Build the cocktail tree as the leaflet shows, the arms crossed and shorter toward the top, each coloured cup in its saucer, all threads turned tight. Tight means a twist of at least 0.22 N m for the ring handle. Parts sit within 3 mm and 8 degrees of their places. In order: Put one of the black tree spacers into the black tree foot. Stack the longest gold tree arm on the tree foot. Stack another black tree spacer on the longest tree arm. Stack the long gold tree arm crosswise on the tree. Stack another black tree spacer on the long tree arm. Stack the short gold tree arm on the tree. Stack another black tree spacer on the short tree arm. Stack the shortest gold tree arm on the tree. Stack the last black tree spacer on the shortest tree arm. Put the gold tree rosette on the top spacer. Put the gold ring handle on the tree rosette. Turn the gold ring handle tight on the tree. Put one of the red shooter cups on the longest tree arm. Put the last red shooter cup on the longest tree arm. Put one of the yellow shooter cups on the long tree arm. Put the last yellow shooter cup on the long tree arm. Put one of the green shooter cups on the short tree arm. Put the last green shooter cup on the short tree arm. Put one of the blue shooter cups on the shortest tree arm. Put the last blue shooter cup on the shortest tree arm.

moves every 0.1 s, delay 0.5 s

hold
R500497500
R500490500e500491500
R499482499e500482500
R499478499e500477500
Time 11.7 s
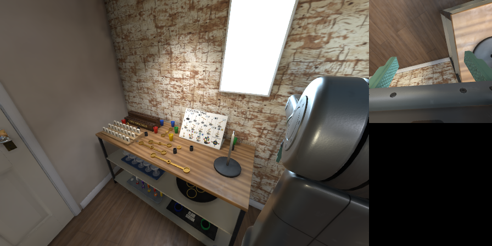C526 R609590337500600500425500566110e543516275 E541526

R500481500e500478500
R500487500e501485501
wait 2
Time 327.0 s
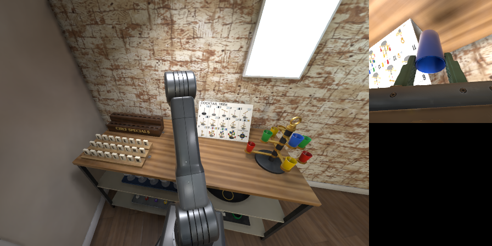C535 R518631450527591530427499569045e501534351 E509536

R551485481501518498500
R551484481500519499500
R551484481500519499500
R551485480500519499500
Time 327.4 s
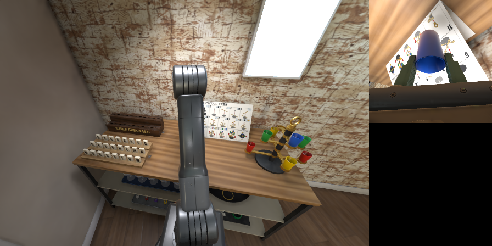C535 R539623440536591521449500586045e508530345 E509536

R550486480500519499500
R550486481500519499500
R551486482500518499500
R551486481500518499500
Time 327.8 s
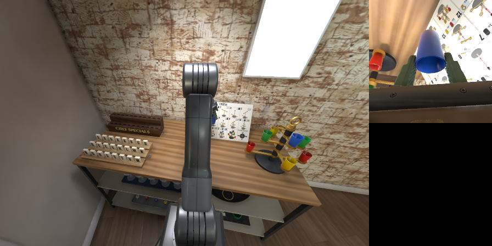C535 R564616431542590510478500598045e516529343 E509536

R550487481500518499500
R550488482500518500500
R550488482500517500500
R550488482500514500500
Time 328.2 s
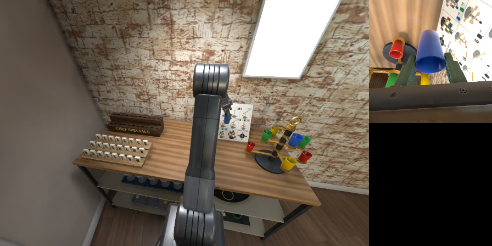C535 R586611423544590497506500600045e524530344 E509536

R550488483500512500500
R551489484500510500500
R551491484500508500500
R550491484500506500500
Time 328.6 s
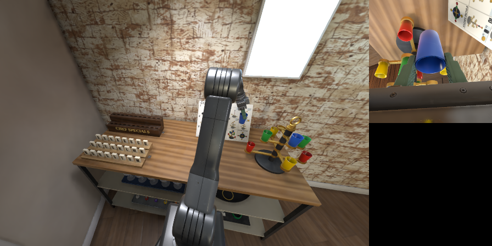C535 R607606415541590486532500595045e535534346 E509536

R550491485501504500500
R549492486501502500500
R546494487501501501500
R536500489
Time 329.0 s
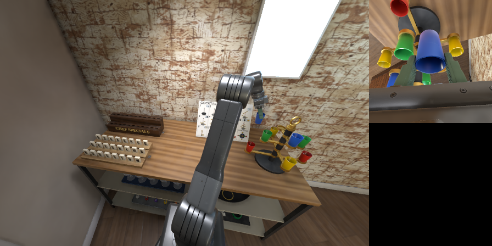C535 R630602409538590481545500590045e547540349 E509536

R525506492
R512509496
R505510497
R500506499
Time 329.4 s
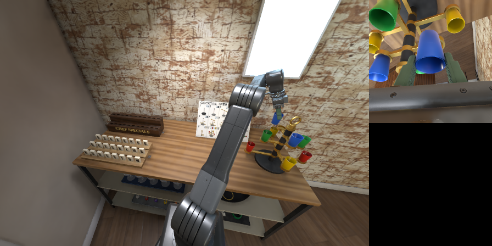C535 R650599403536591481547500588045e560550352 E509536

R499501499
hold
hold
hold
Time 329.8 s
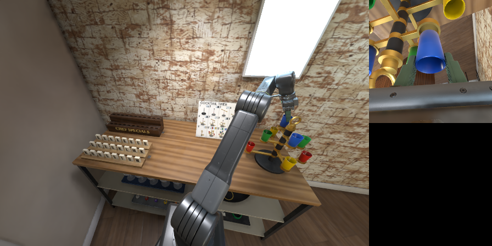C535 R656603402536591481547500588045e565555352 E509536

hold
R497499499
R496499499
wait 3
R499499499500501500500
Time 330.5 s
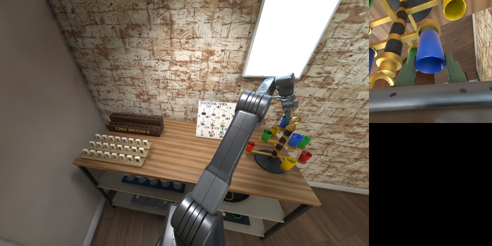C535 R656604402536591481547500588045e565554352 E509536

R500499499
R500500499
R499501499
R498502499
R498503499
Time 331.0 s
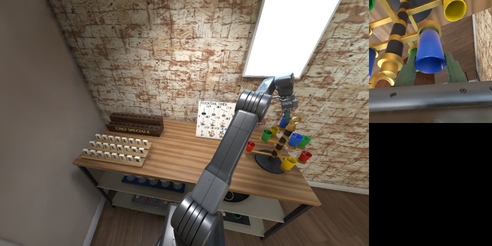C535 R655604402536591481547500588045e565554352 E509536

R499504499
R499505499
R499504499
R499502500500500500518
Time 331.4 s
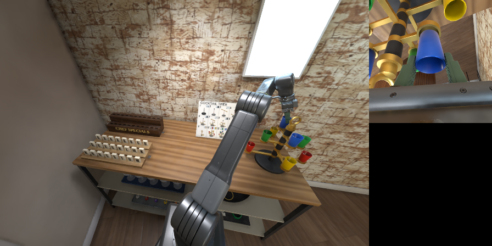C535 R655604402536591480548500588045e565554352 E509536

hold
hold
hold
hold
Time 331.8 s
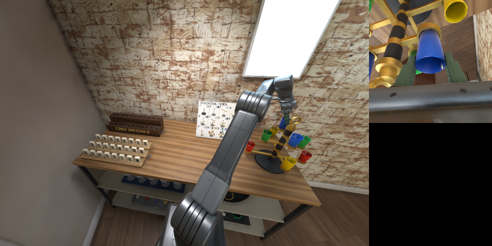C535 R655607402536591480548500588045e565554352 E509536

hold
hold
hold
R498494498
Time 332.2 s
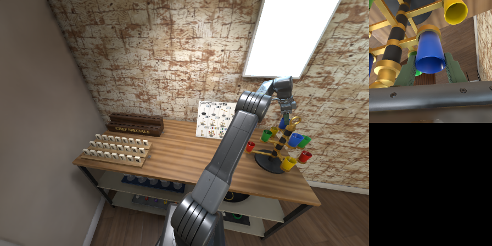C535 R655607402536591480548500588050e565555352 E509536

R498488499
R496481499
R491478500
R480478501500501500500
R469482503500502500540
R458485504500502500540
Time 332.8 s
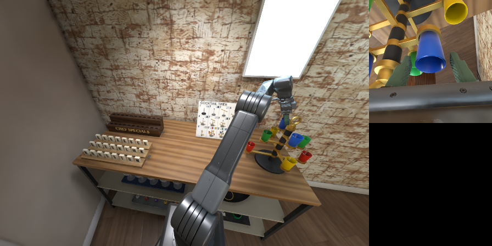C535 R655606402536591480548500588063e565554352 E509536

R451486504500502500540
R449486504500502500540
R450487505500502500529
R455488505500502500500
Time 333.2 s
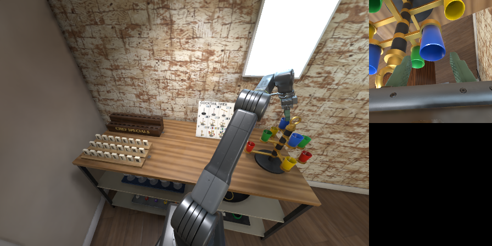C535 R648597403535591480549500587063e560550351 E509536

R461490503500502500500
R472493502500502501500
R483495501
R493498500
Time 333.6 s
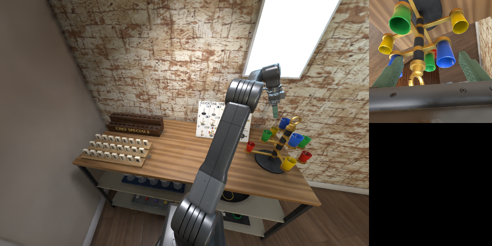C535 R630592405535591479551500586103e547539347 E509536

R497499499
hold
hold
hold
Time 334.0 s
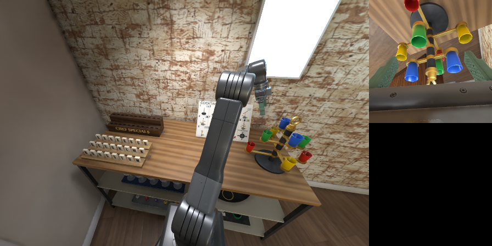C535 R615588406534591478554500584110e541535345 E509536

hold
hold
hold
hold
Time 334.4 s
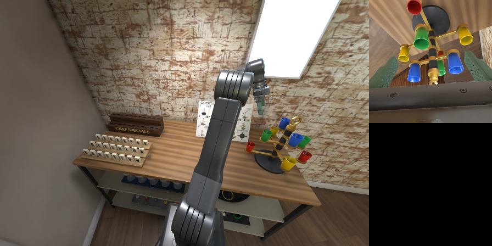C535 R614588406534591478554500584110e541535345 E509536

hold
hold
hold
hold
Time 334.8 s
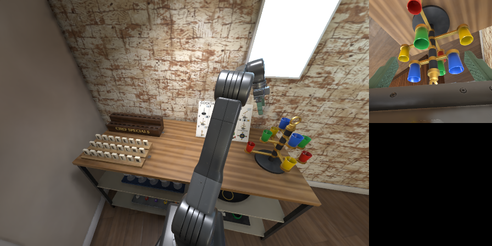C535 R615588406534591478554500584110e541535345 E509536

hold
hold
hold
hold
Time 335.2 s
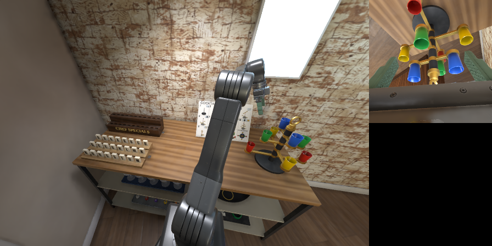C535 R615588406534591478554500584110e541535345 E509536

done
